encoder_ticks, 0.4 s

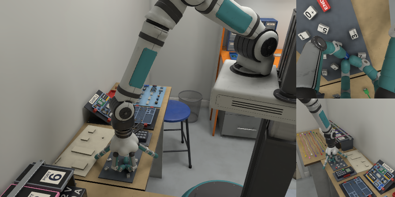R joints -46 51 103 0 26 -68, 417 370 10, 0 0 -100, -41 91 0, 11, tips 0 -13 133, 112 -37 130, 8 11 134, -8 11 134, -112 -36 130. Torso joints 749. Base. Camera 86 924 637, 35 -81 -47, -92 -40 0
1525,2627,3219,2048,2345,1274,11,0,-13,133,112,-37,130,8,11,134,-8,11,134,-112,-36,130,749,0,0,2048

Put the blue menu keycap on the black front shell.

1525,2622,3223,2049,2346,1274,0,0,-11,131,107,-35,134,6,9,131,-6,9,131,-107,-35,134,749,0,0,2048
